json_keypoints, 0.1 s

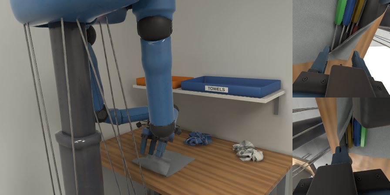R 300 -5 89, -47 0 -88, 88 0 -47, 2. L 337 120 55, -38 0 -93, -93 0 38, 60. Camera -565 -805 623, 69 69 -20, 70 -71 -5
{"right": {"points": [356.8, -4.6, 194.7, 290.7, -4.6, 93.9, 310.0, -4.5, 83.6]}, "left": {"points": [382.2, 119.6, 166.5, 300.0, 119.5, 70.4, 373.7, 119.6, 40.3]}}

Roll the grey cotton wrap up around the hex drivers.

{"right": {"points": [359.1, -4.4, 194.5, 293.9, -4.3, 93.2, 311.6, -4.3, 83.8]}, "left": {"points": [376.4, 119.5, 168.1, 296.1, 119.6, 70.5, 370.3, 119.7, 41.8]}}
